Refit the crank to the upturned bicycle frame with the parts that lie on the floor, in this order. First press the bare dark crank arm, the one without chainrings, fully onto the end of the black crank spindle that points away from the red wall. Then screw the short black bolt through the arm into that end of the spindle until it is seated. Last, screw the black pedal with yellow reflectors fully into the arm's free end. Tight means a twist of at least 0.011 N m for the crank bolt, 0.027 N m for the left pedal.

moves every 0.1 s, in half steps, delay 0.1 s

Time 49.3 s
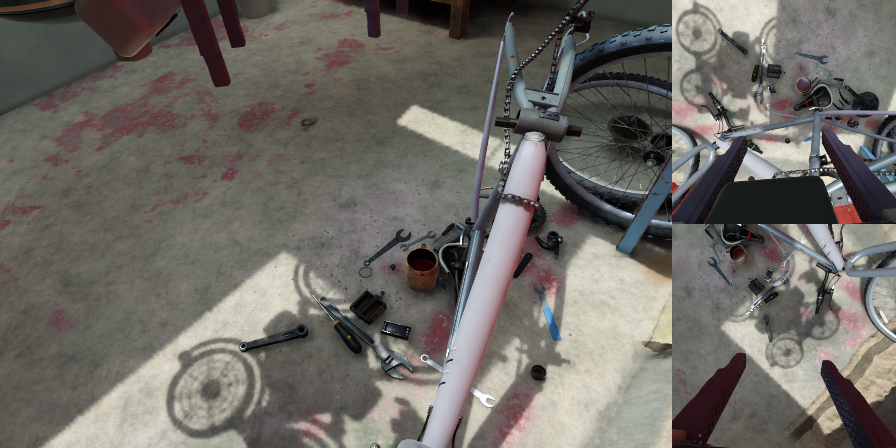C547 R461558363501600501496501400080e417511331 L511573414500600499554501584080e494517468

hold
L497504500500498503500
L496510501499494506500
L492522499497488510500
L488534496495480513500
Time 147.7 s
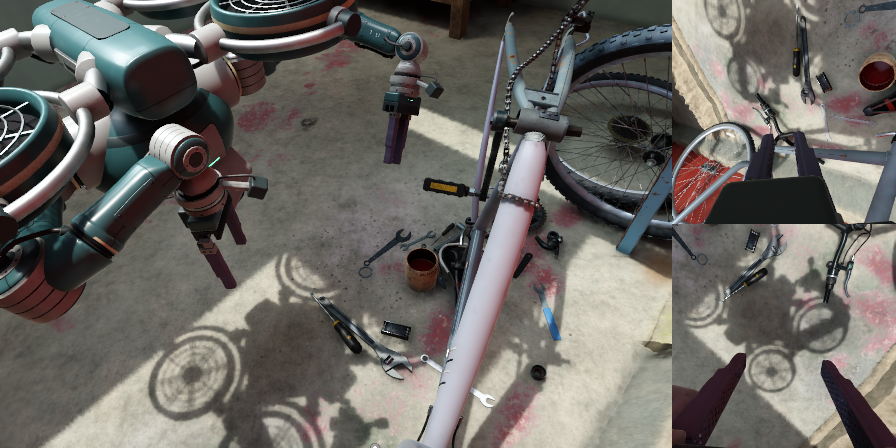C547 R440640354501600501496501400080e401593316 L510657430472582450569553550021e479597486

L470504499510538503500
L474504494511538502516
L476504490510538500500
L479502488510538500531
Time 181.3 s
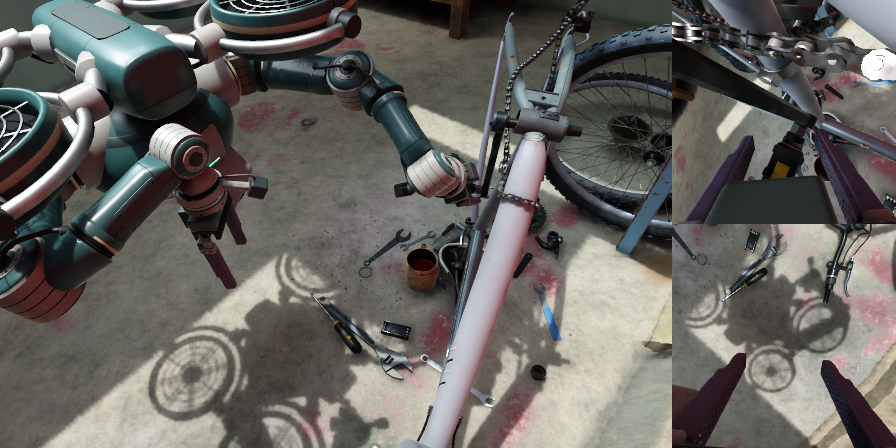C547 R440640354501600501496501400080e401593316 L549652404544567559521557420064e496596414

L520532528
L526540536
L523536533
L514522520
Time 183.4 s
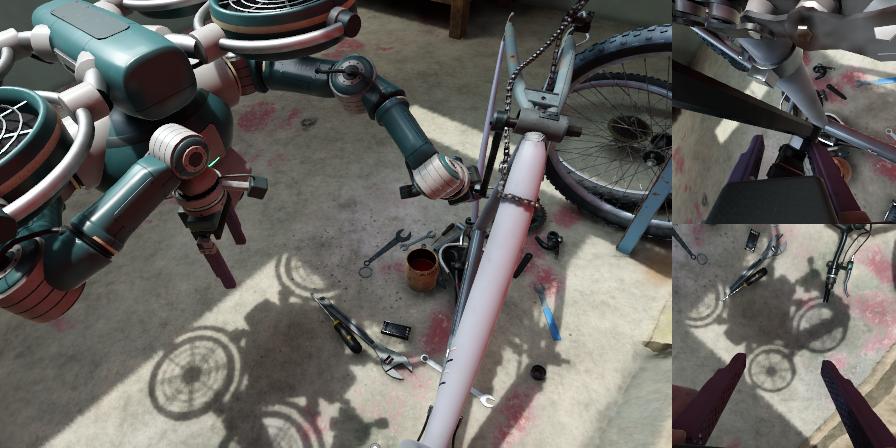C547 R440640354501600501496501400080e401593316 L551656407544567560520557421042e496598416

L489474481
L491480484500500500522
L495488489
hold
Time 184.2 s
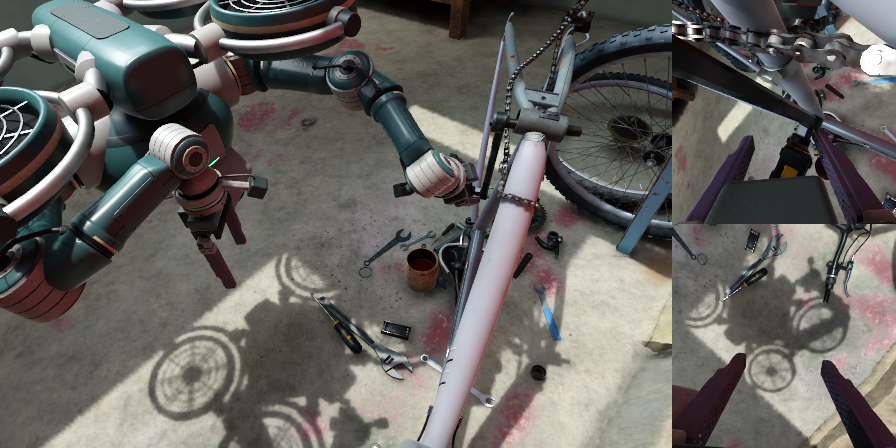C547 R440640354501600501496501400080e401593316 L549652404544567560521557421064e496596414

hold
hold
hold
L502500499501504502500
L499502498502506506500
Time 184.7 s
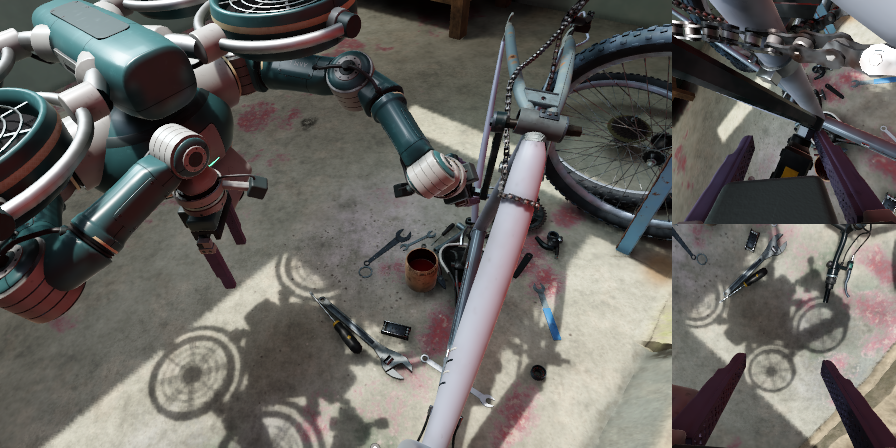C547 R440640354501600501496501400080e401593316 L549652404545567559519557421064e496596414

L495504496505512511500
L493506493509518516500
L491506491514522520500
L491506491515524521500
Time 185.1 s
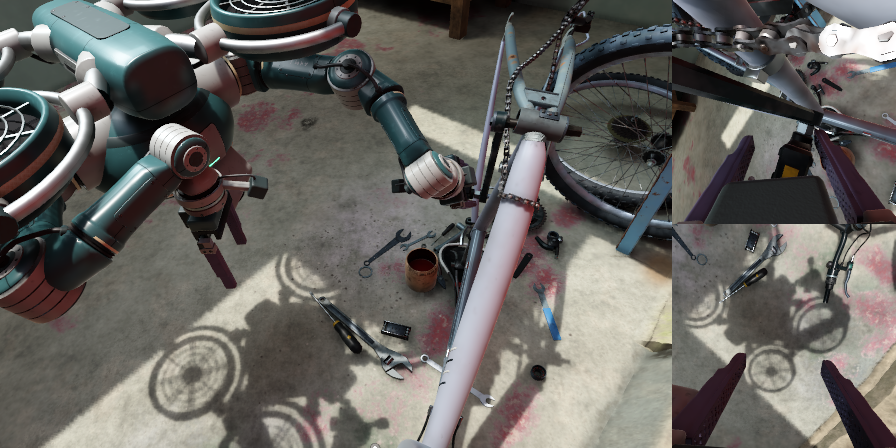C547 R440640354501600501496501400080e401593316 L547653403544568558504564423064e495596414

L494506495515524521500
L498504497515524521500
L500504497515524521500
L500504497516524523500
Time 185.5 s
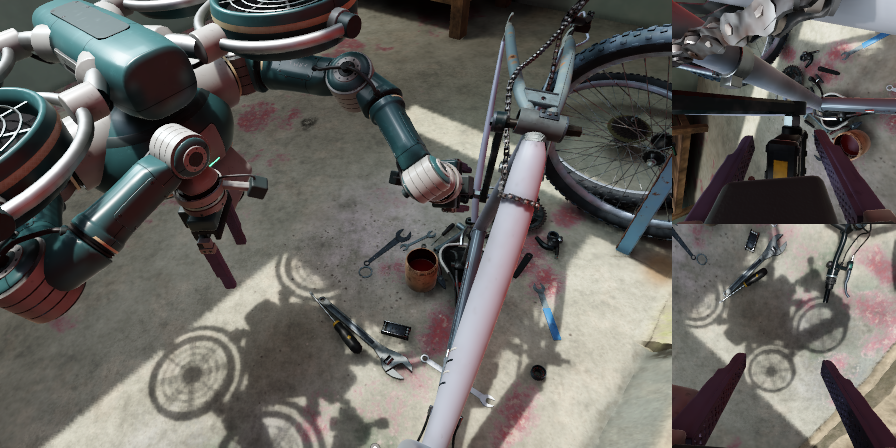C547 R440640354501600501496501400080e401593316 L547654402544568558480571432064e495596413

L499506496516526523500
L499506496515526521500
L500506497514526520500
L500506500516524518500
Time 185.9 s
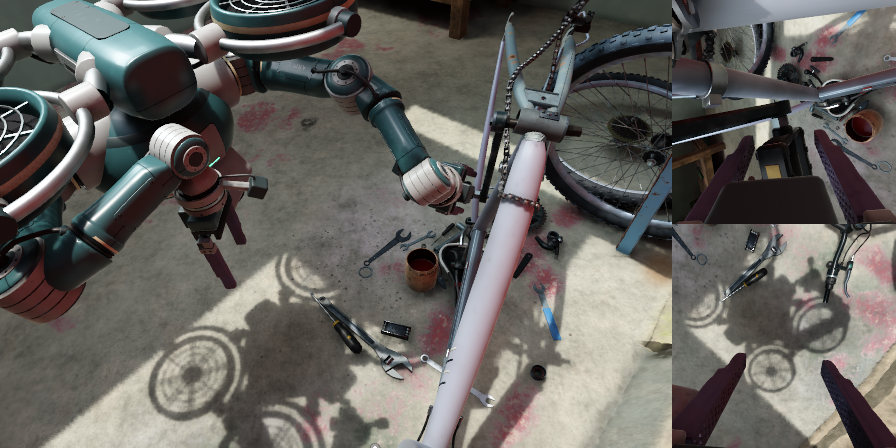C547 R440640354501600501496501400080e401593316 L547655401544569558457573446064e495596413

L501506502517524520500
L500508500516524518500
L499508498513522518500
L499506498510518515500
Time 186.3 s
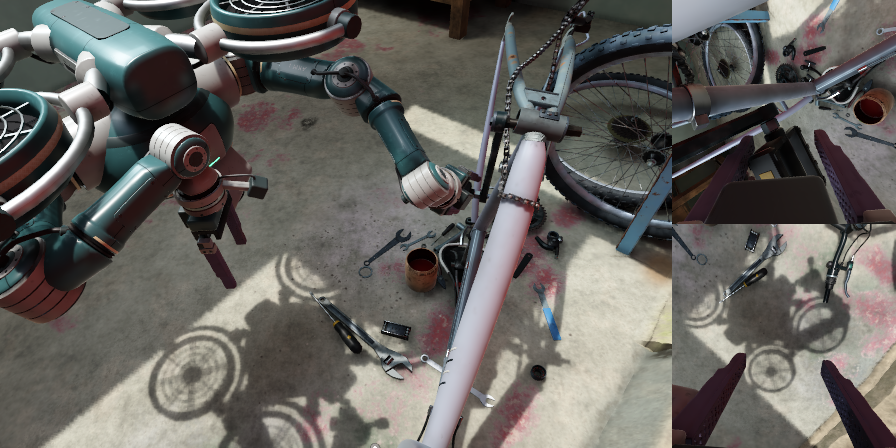C547 R440640354501600501496501400080e401593316 L547657401545568558440571463064e495597412

L499506498506512508500
L499504498503506505500
L500502500
hold
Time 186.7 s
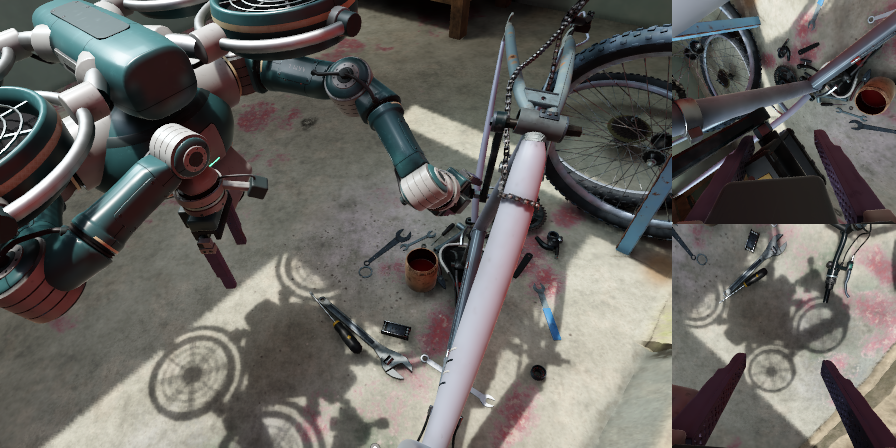C547 R440640354501600501496501400080e401593316 L546658401545568558434569469064e494597412

hold
hold
L498502494
L499504488
L499506488
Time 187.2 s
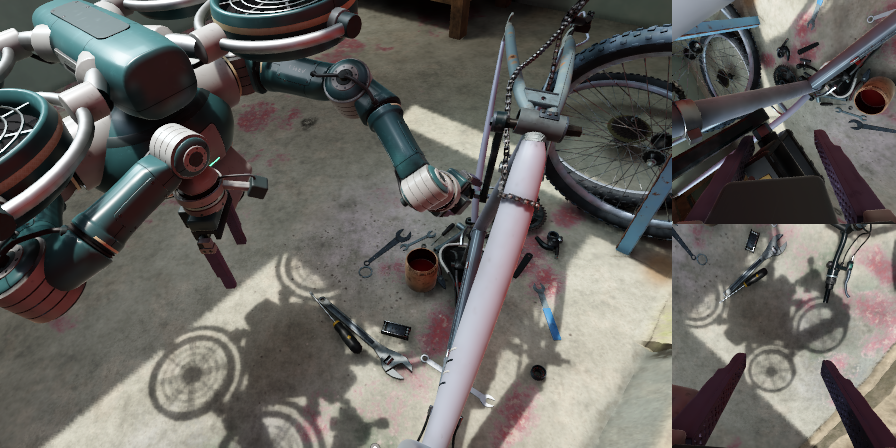C547 R440640354501600501496501400080e401593316 L546658400545568558434569469064e494598411

L499504496
L500506500
L501506502
L500506500
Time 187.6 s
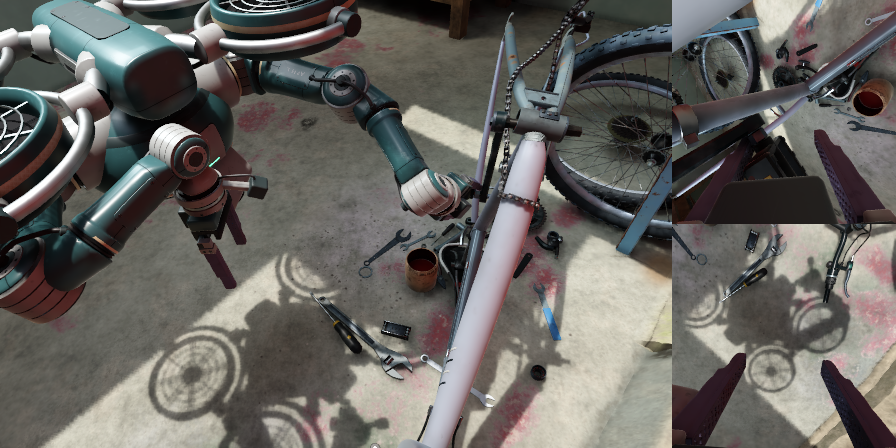C547 R440640354501600501496501400080e401593316 L546659399545568558435569469064e493599410

hold
L497504500
hold
L500502500
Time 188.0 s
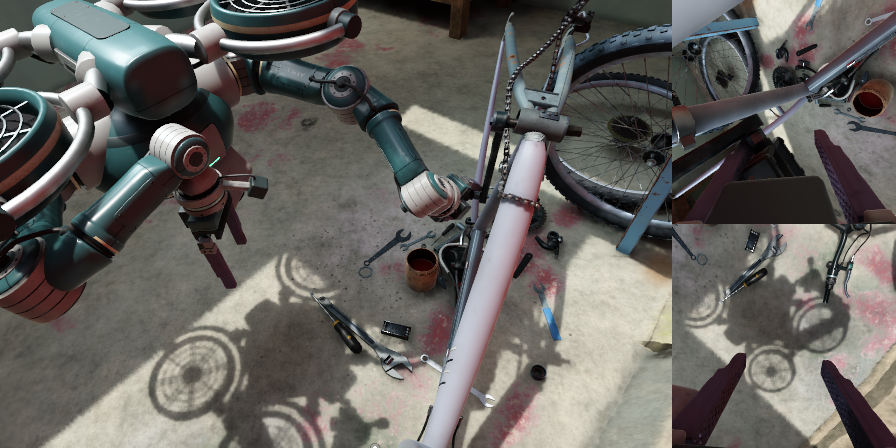C547 R440640354501600501496501400080e401593316 L546660399545568558435569469064e493600410

hold
hold
L502500499
L503500498
L503504498
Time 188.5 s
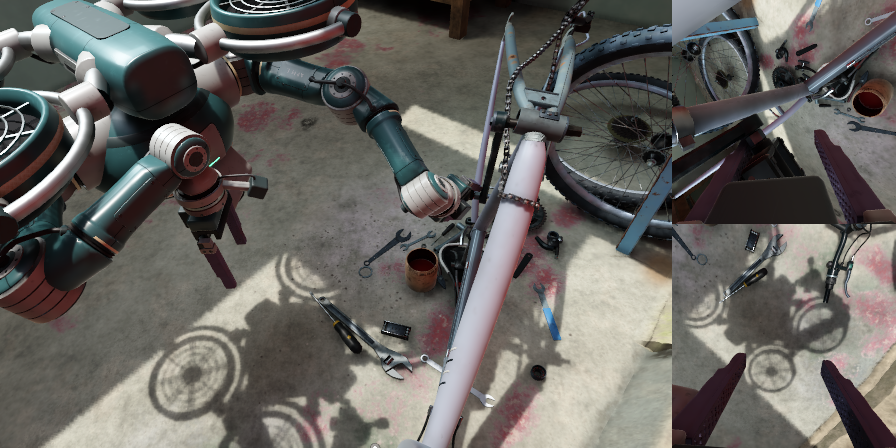C547 R440640354501600501496501400080e401593316 L547660399545568558435569469064e493600409

L503506500
L501508502
L498508501
L498508501
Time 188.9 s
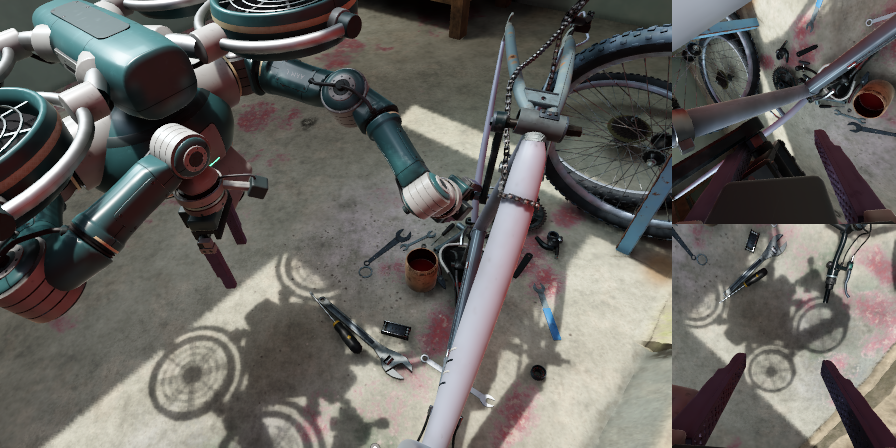C547 R440640354501600501496501400080e401593316 L547661399545568558435569469065e492601409

hold
hold
hold
hold
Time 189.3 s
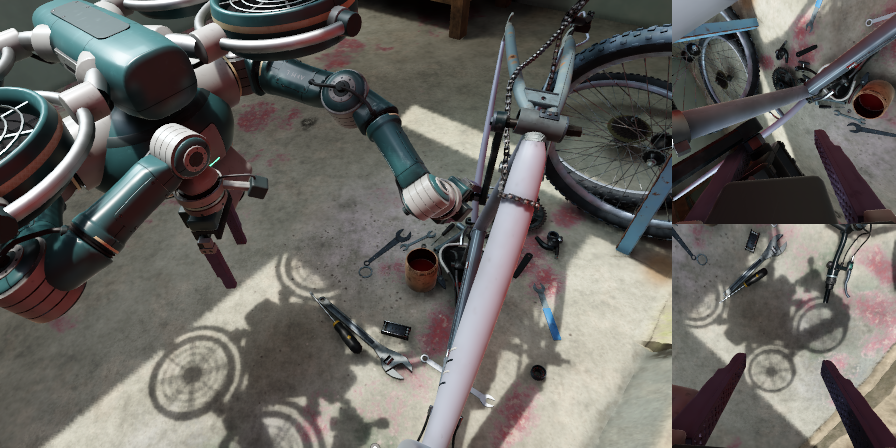C547 R440640354501600501496501400080e401593316 L547661399545568557435569469064e492601409

L497500500502502499500
L498498501503502498500
L498492501507502495500
L500488500511504492500
L499488498519506489500
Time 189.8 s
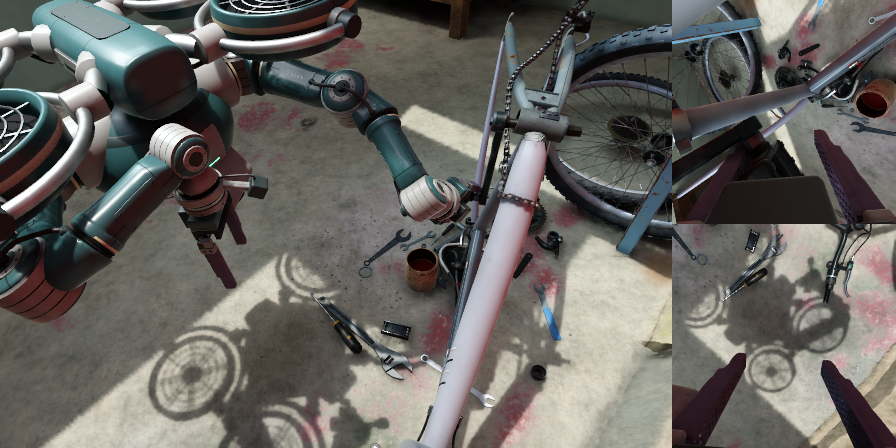C547 R440640354501600501496501400080e401593316 L547660400548565559436572472064e492601408

L498488497522506487500
L498490497521506485500
L498492497520504486500
L497496500516504491500
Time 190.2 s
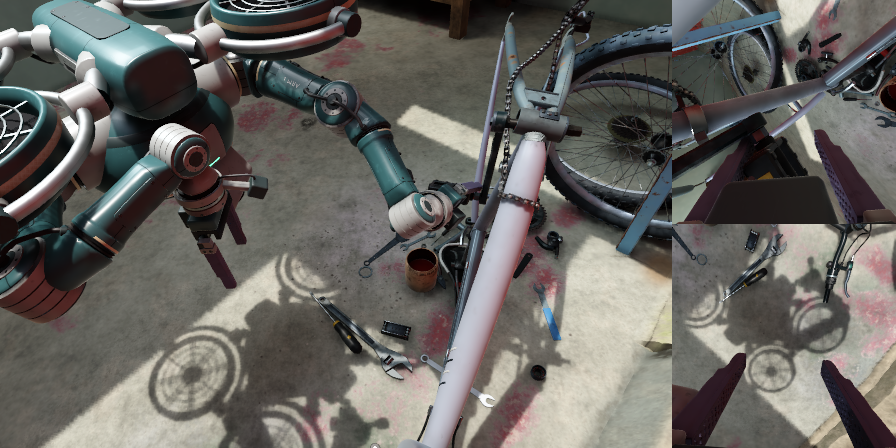C547 R440640354501600501496501400080e401593316 L547658399556551566443581486064e488605403

L499498498511502495500
L500502500
L499506498
L500508500
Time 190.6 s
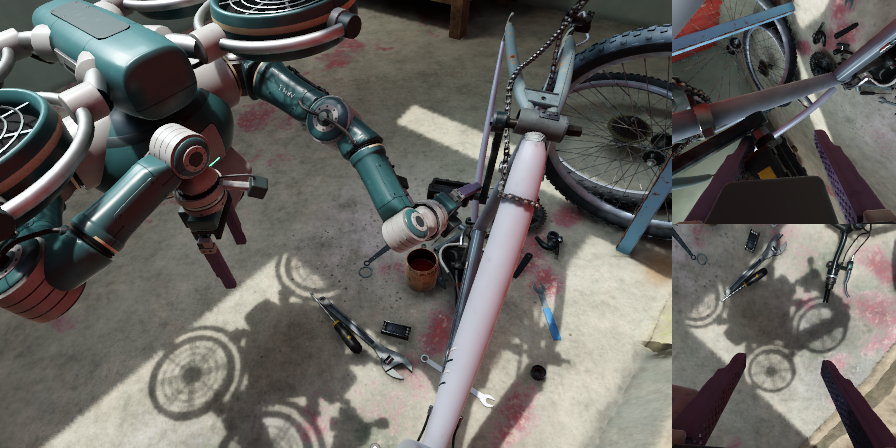C547 R440640354501600501496501400080e401593316 L546658399558544568445583493064e485608401

L500510500
hold
hold
hold
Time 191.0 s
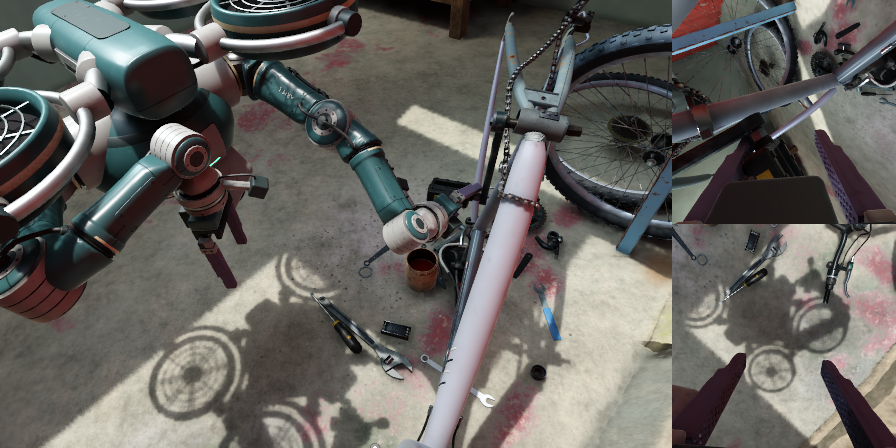C547 R440640354501600501496501400080e401593316 L547659399559544568446584493065e485609401

L496508498
L496510498
hold
hold
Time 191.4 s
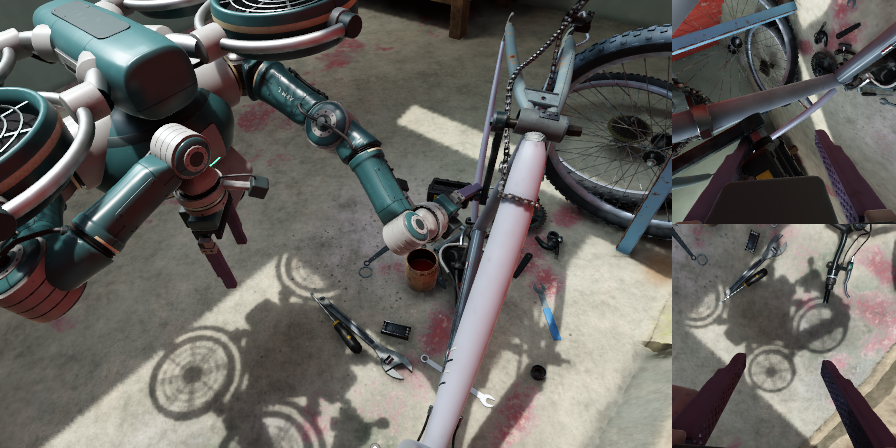C547 R441640354501600501496501400080e401593316 L547659399559543569447584493065e484609400

L494506499
L494502499
L493494497
L489482495498500501505
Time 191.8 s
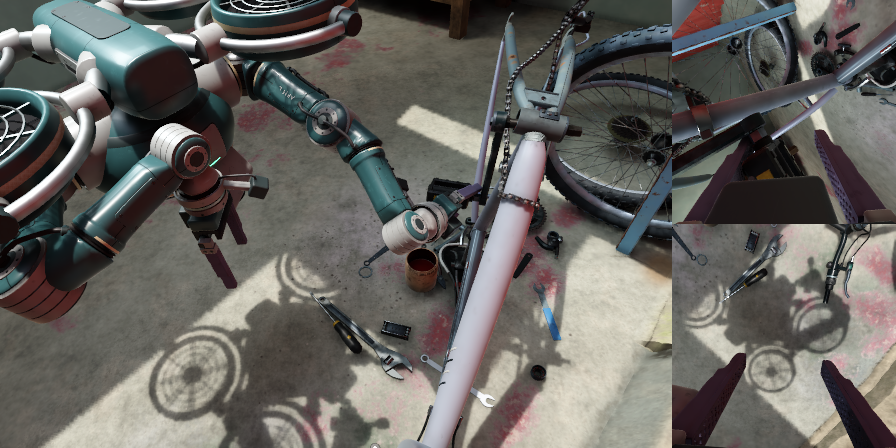C547 R440640354501600501496501400080e401593316 L546658398559544568446584493064e485608401

L482470488
L478466479497498502508
L471464469492494503500
L466462463490490503500
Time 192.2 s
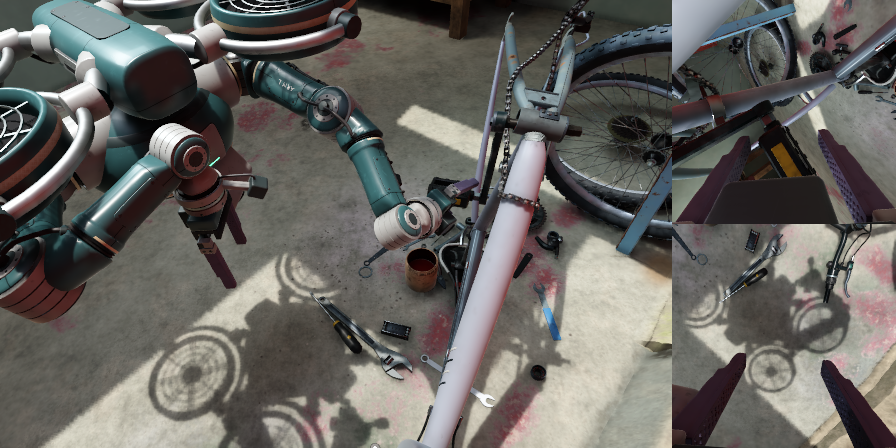C547 R440640354501600501496501400080e401593316 L541651394557547568445583489072e486602400

L468466462488488504500
L472470464486488505500
L480478472490490503500
L487486482491494501500
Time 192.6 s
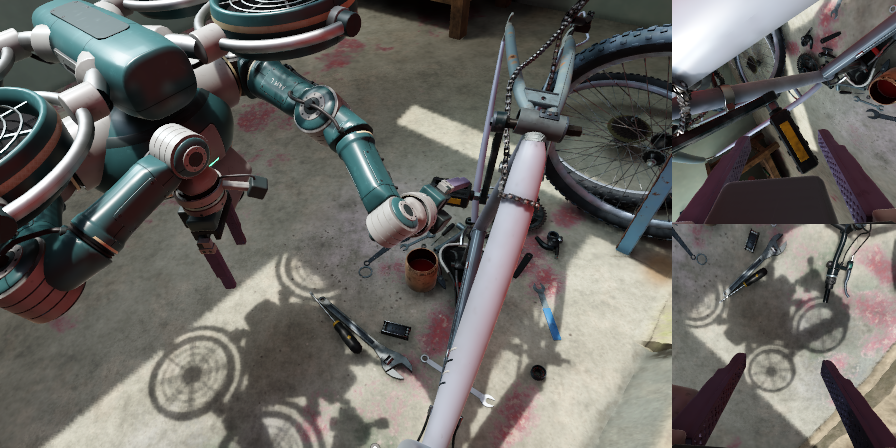C547 R440640354501600501496501400080e401593316 L536645387550554567444580477072e481600395

L493494493
L499496498500498500500
hold
hold
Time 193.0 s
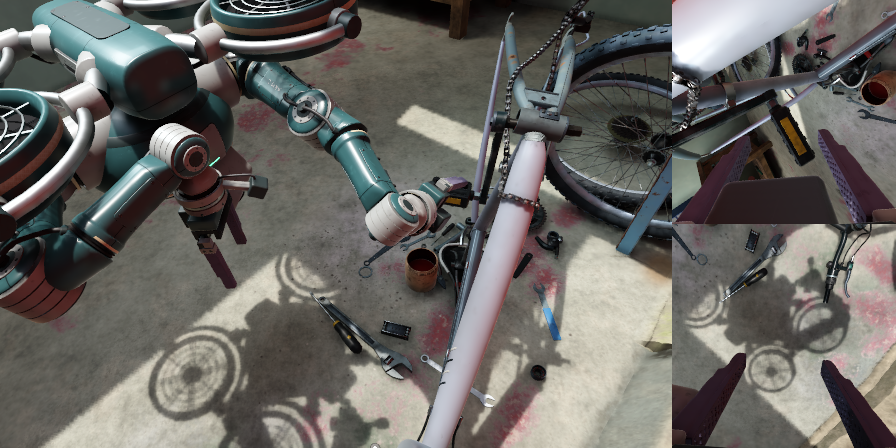C547 R440640354501600501496501400080e401593316 L535644386549555567444579475072e479601393

hold
hold
hold
hold
hold
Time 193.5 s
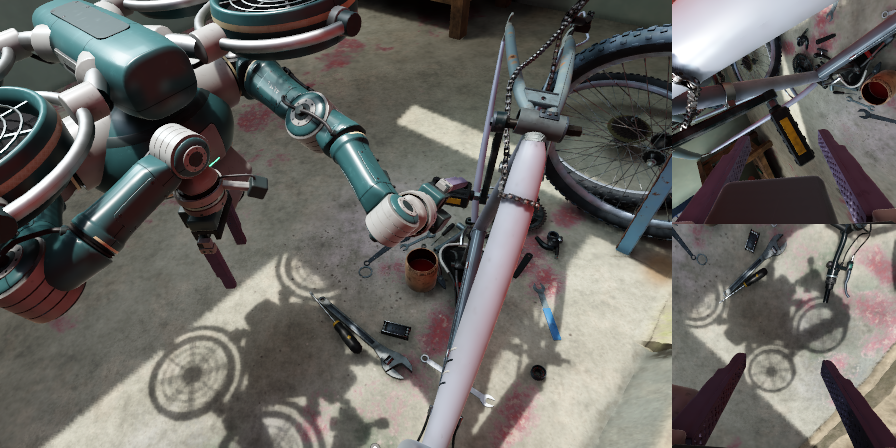C547 R440640354501600501496501400080e401593316 L535644386549555567444579475072e479601393

hold
hold
hold
hold
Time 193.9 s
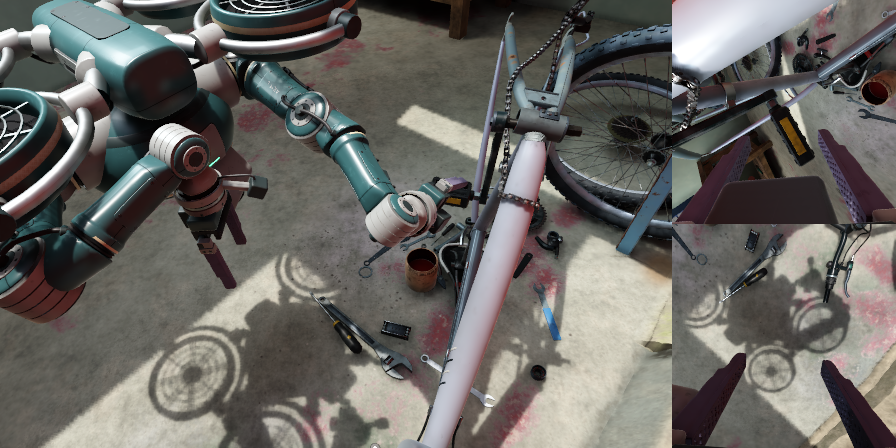C547 R440640354501600501496501400080e401593316 L535644386549555567445579475072e479601393

hold
hold
hold
hold
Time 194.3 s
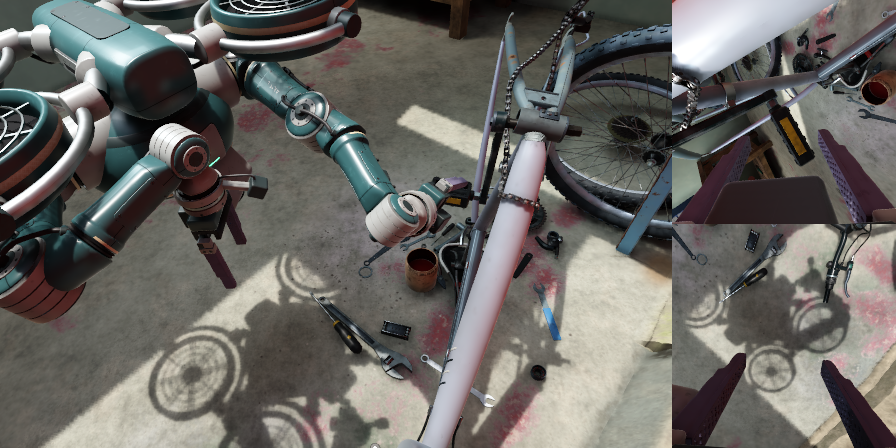C547 R440640354501600501496501400080e401593316 L535644386549555567445579475072e479601393

done
